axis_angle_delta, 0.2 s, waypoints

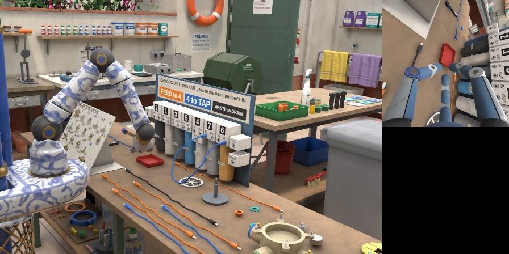R 485 3 149, 40 75 -53, 89 -17 43, 19, tips 0 -17 146, 15 9 147, -15 9 146. Base. Camera -481 -1533 741, 61 75 -26, 78 -62 4

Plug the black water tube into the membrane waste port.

position: -1.1 1.5 -4.0; rotation: -0.23 0.11 0.97 14.0; gripper: 1.9; thumb: 0.0 0.0 0.0; index: 0.0 -0.1 0.0; middle: 0.0 0.0 0.1
base: 0.0 0.0 0.0
